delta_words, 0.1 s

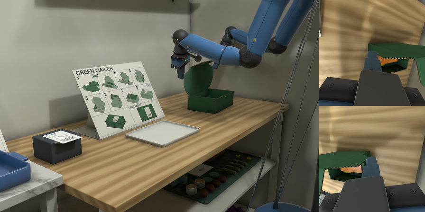R 335 237 1966, -42 90 -16, 43 35 83, 0. L 106 240 1611, 5 85 53, 59 -45 67, 0. Base. Camera 1255, 0 24 97, 100 0 0

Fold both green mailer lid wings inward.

R left 8 down 2 near 10 tipnear 3 ccw 1 tipleft 2 L right 4 away 12 B500500500
